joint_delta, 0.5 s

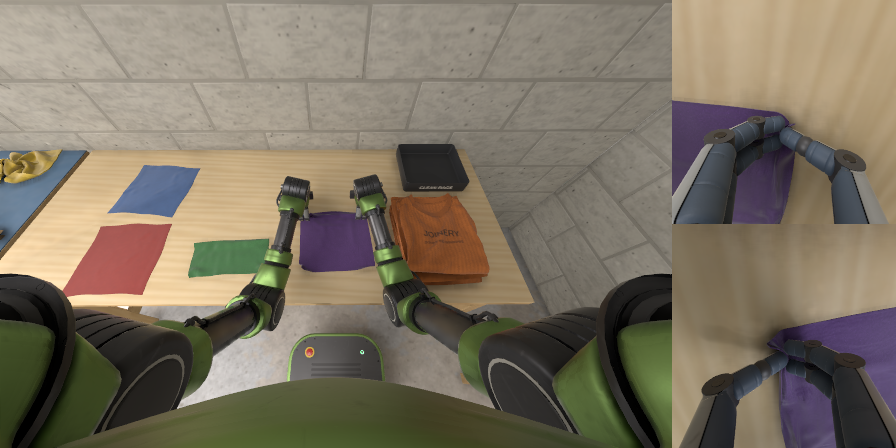R joints -14 19 88 -9 -70 -165, 624 -97 14, -5 0 -100, -100 0 5, 0, tips 0 -5 138, 12 9 142, -12 8 141. L joints -12 17 90 -10 -71 -165, 617 126 14, -5 0 -100, 100 6 -5, 0, tips 0 4 137, 12 -8 142, -12 -8 142. Torso joints 580. Base. Head 0 58. Camera 103 0 771, 53 0 -85, 0 -100 0

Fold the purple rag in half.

R501501499503492498509t500491506i500505504m500506505 L500503498502491498509t500510506i500493504m500494504
